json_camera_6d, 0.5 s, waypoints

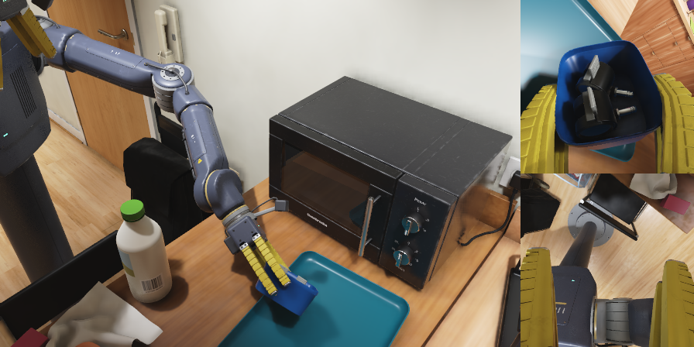R -428 -180 789, 1 79 62, -28 59 -75, 110. L 47 225 888, 57 79 -21, -13 -16 -98, 90. Camera 1738, -1 -79 -62
{"right": {"position": [-0.428, -0.180, 0.789], "rotation": [0.960, 0.167, -0.226, -0.281, 0.594, -0.754], "gripper": 0.110}, "left": {"position": [0.047, 0.225, 0.888], "rotation": [0.811, -0.585, -0.013, -0.133, -0.162, -0.978], "gripper": 0.090}}

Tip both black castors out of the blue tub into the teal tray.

{"right": {"position": [-0.428, -0.180, 0.789], "rotation": [0.960, 0.167, -0.226, -0.281, 0.594, -0.754], "gripper": 0.110}, "left": {"position": [0.063, 0.223, 0.885], "rotation": [0.796, -0.477, 0.372, 0.193, -0.384, -0.903], "gripper": 0.086}}
